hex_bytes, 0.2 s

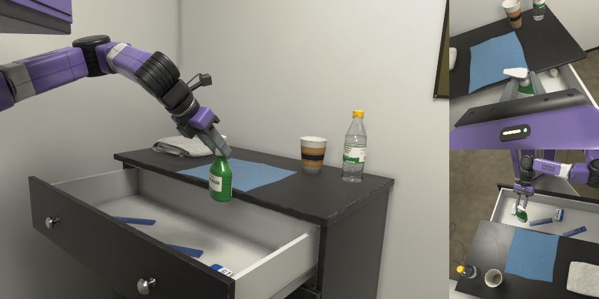R -6 195 909, 52 71 47, 67 0 -75, 30. Camera 492, 0 21 98, 100 -2 0

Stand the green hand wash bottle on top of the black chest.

9F69477E07BD7FE843CB8
